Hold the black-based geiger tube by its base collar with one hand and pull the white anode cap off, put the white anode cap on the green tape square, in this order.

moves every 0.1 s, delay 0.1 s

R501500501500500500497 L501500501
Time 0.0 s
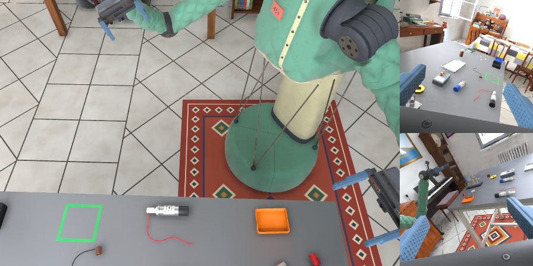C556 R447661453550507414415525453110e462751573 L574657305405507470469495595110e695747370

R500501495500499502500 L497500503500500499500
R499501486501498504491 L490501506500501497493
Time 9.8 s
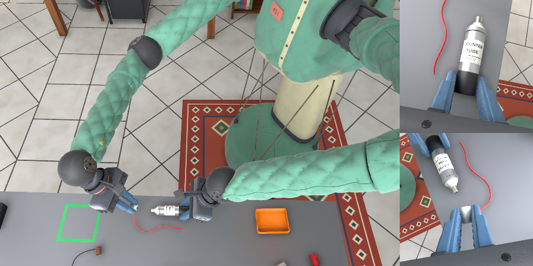C556 R453719332548587486472500404015e453693462 L487730334450587501502500600029e611602318

R472493496500520500500e497498503 L501500501
R471495496500519500500
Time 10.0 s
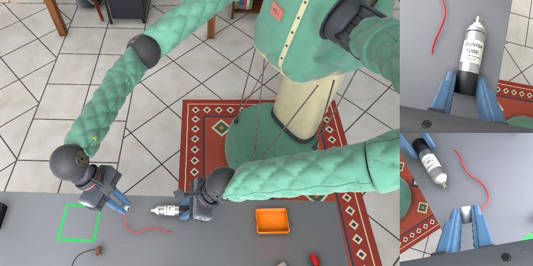C556 R447717331546586479459500409015e452692463 L487730334450587501502500600029e611602318

R470498496500519500500
R469501496499520500500
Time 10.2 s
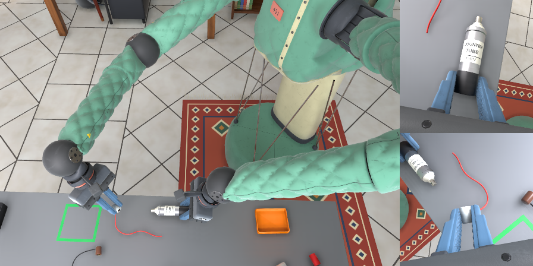C556 R441716330543586474447500415015e451692464 L487730333450587501502500600029e611602318

R471504496499520501500
R471506496499519501500
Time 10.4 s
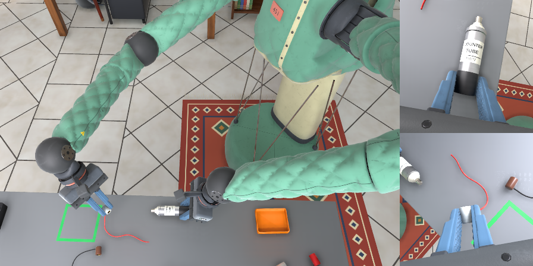C556 R435716329539586468436500424015e450691465 L487730334450587501502500600029e611602318

R473507496500518500500
R474509497500517500500
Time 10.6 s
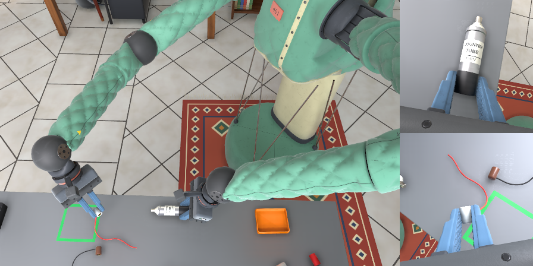C556 R429717327534586462426500433015e449691466 L487730334450587501502500600029e611602318

R479510498500516500500
R481512499500515501500
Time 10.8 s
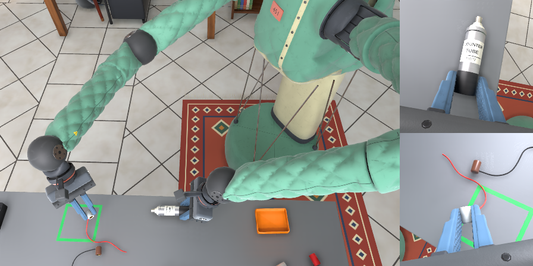C556 R423719326529586459418500443015e449691467 L487730334450587501502500600029e611602318

R483513499499513500500
R486512499499512500500
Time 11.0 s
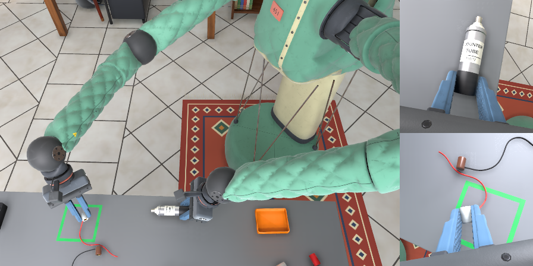C556 R419722326524587456412500452015e449692467 L487730334450587501502500600029e611602318

R490511500500511500500
R493511500500510501500
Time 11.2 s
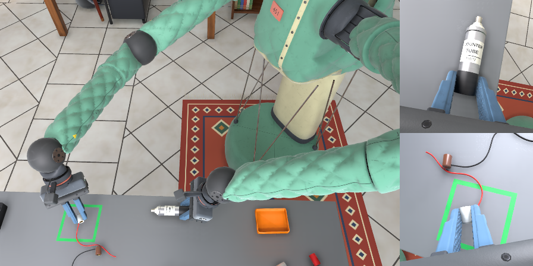C556 R416724325521586454408501460015e449693468 L487730334450587501502500600029e611602318

R496511500499508501500
R497511501500507500500
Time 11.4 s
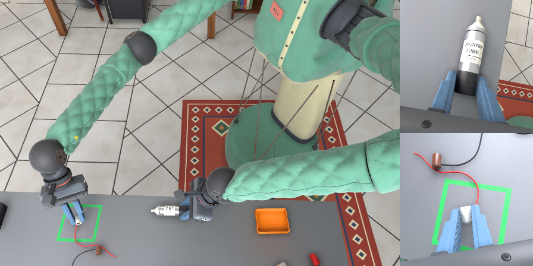C556 R414727325517586452406500467015e449694469 L487730334450587501502500600029e611602318

R498509501500506500500
R499506501500504500500
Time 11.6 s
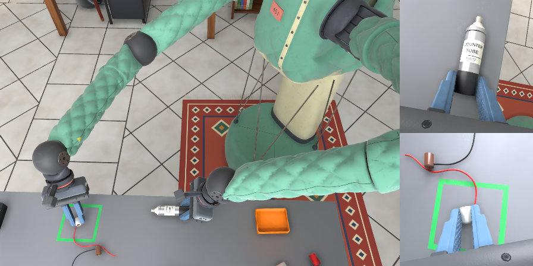C556 R413729325514586451404500472015e449696470 L487730334450587501502500600029e611602318

R500503501
R500500501500501500500
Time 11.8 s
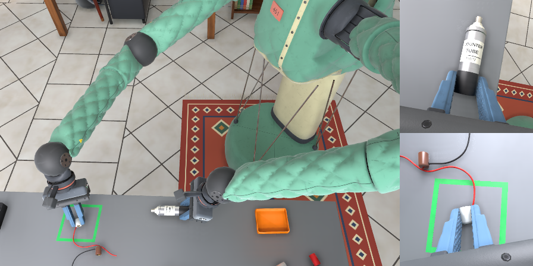C556 R413731325513586451403500475015e449696470 L487730334450587501502500600029e611602318

hold
hold
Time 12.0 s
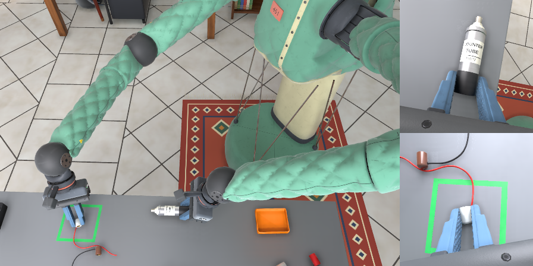C556 R413731325512586451403500476015e449696470 L487730334450587501502500600029e611602318

hold
R501499502500500500521 L500500502499500500523
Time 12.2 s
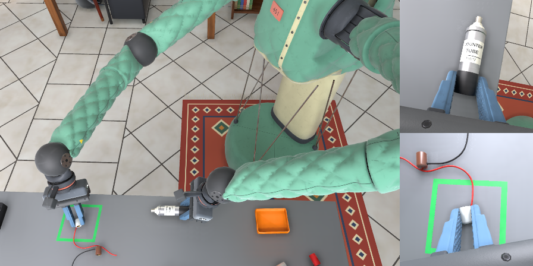C556 R413731325512586451403500476015e449696470 L487730334450587501502500600029e611602318

hold
hold
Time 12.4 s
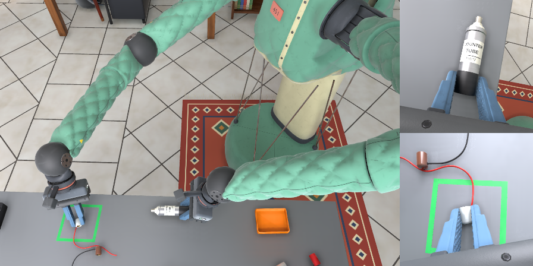C556 R413731325512587451403500476015e449696470 L487730334450587501502500600029e611602318

R500500501
hold
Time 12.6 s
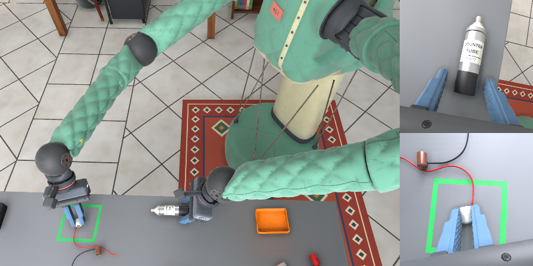C556 R413731325512587451403500476015e449696470 L487730334450587501502500600052e611602318

hold
hold
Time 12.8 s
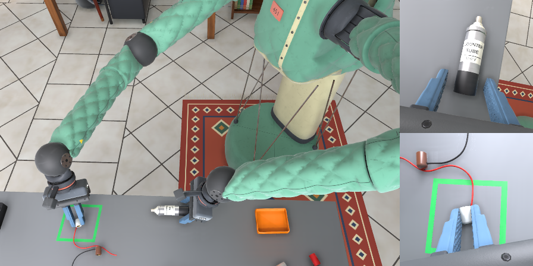C556 R413731325512587451403500476015e449696470 L487730334450587501502500600052e611602318

hold
hold
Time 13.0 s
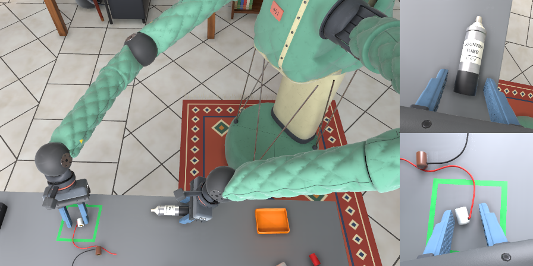C556 R413731325512587451403500476036e449696470 L487730334450587501502500600052e611602318

hold
R500495504499500500503 L503495501500500500503
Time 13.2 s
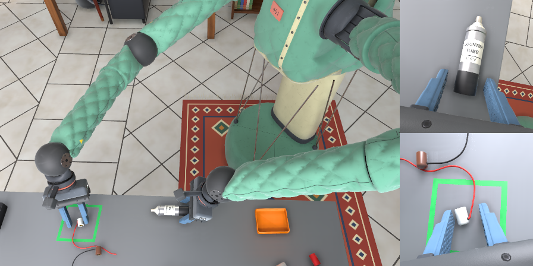C556 R413731325512587451403500476036e449696470 L487730334450587501502500600052e611602318

R499487509 L508487501
R498477515500500500506 L515476502500500500509
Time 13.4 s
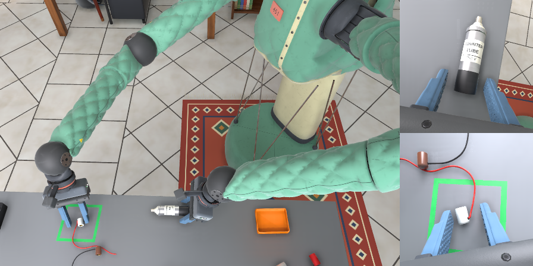C556 R413730325512586451403500476039e448696470 L488729333450587501502500600055e612602319

R498468521e490495514 L520467503
R501461526500500500506 L526462506500500500506
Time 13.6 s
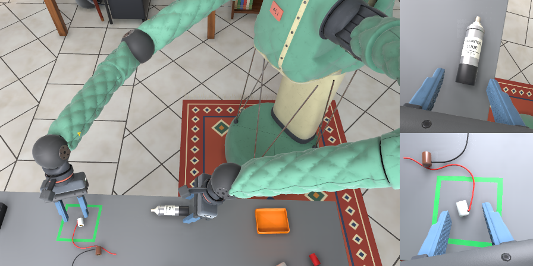C556 R412724329512586451403500476045e446696473 L491723334450587501502500600061e617600319

R502459531 L530459508
R504462531 L529462510
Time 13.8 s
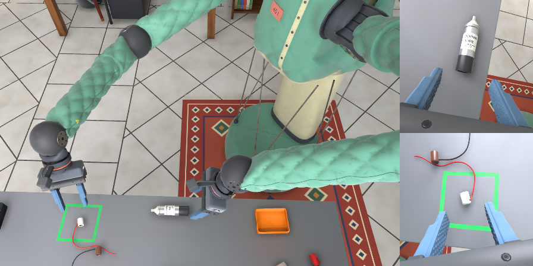C556 R412716334512586451403500476051e443695478 L497715335450587501502500600067e626598320

R506471526 L524471511
R506483518 L516484509
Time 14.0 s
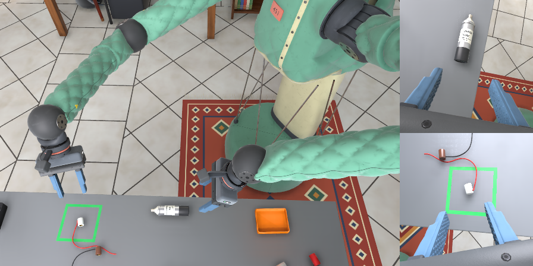C556 R413709340511586451403499476051e439693484 L502707337450586501502500600067e636597322

R503493508 L507493505
hold
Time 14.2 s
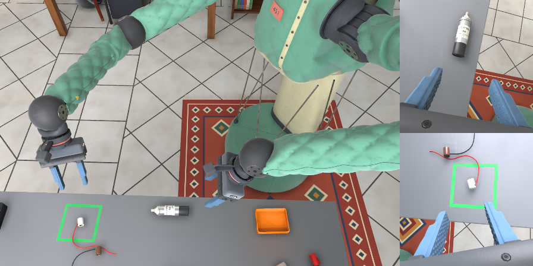C556 R414706343512586451403500476051e437693488 L505704338450586501502500600067e642596322

R500500501
hold
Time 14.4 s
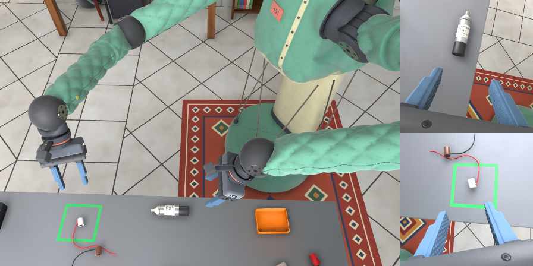C556 R414706343512586451403500476051e437693488 L505705338450587501502500600067e642596323

hold
hold
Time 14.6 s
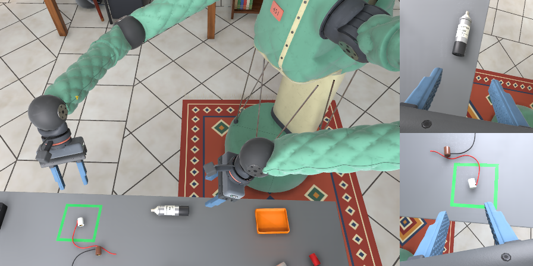C556 R414706343512586451403500476051e437693488 L505704338450587501502500600067e642596323

hold
hold
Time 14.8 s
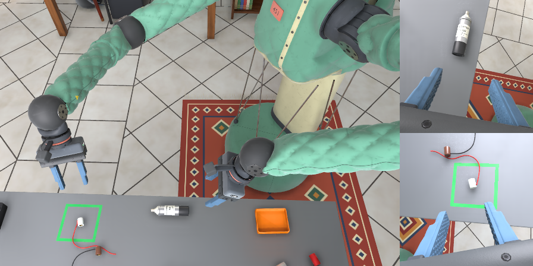C556 R414706343512586451403500476051e437693488 L505704338450587501502500600067e642596323

hold
hold
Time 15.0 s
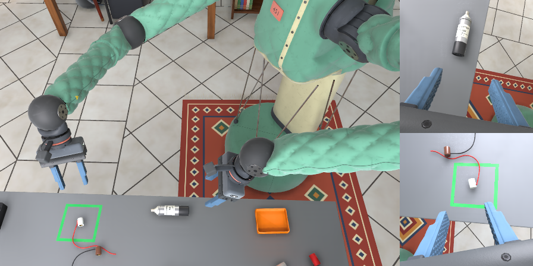C556 R414706343512586451403500476051e437693488 L505704338450587501502500600067e642596323

hold
hold
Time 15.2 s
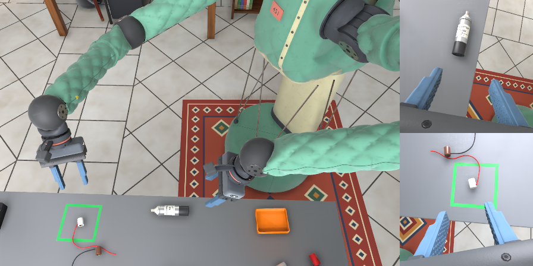C556 R414706343512586451403500476051e437693488 L505704338450587501502500600067e642596323

hold
hold
